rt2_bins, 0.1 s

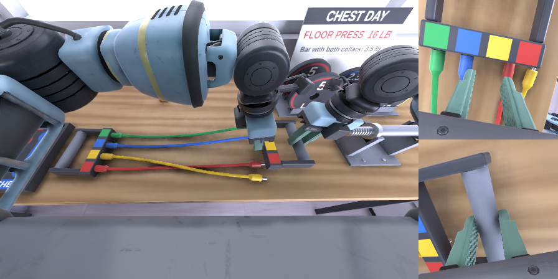R 427 -254 54, 1 19 -98, 1 -98 -19, 26. L 412 -124 85, 0 -26 -96, -100 2 0, 32. Base. Head 0 57. Camera 215 0 392, 54 0 -84, 0 -100 0

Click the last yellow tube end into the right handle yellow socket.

0 128 128 128 128 128 128 252 114 129 124 128 128 123 181 128 128 128 128 128
